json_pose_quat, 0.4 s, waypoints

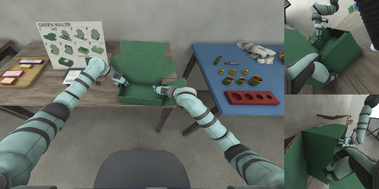R 525 -107 850, 81 -8 -58, 10 100 0, 22, tips 13 22 104, 18 56 106, 4 57 106. L 553 125 803, 0 -4 -100, 4 100 -4, 4, tips 13 -33 103, 17 -49 105, 3 -51 103. Base. Head 0 48. Camera 145 0 1340, 56 0 -83, 0 -100 0
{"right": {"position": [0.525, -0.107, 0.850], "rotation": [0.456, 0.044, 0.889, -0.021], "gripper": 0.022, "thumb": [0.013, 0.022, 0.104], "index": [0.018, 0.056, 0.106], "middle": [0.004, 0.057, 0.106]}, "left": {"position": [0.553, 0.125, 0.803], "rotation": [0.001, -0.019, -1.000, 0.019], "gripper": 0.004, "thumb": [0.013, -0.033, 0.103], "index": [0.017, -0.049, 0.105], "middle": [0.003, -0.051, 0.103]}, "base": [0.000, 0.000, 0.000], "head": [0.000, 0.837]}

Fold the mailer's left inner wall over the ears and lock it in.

{"right": {"position": [0.512, -0.066, 0.885], "rotation": [0.392, 0.078, 0.917, 0.013], "thumb": [0.013, 0.021, 0.105]}, "left": {"position": [0.553, 0.126, 0.802], "gripper": 0.000, "thumb": [0.015, -0.052, 0.094], "index": [0.017, -0.038, 0.100], "middle": [0.004, -0.047, 0.102]}}
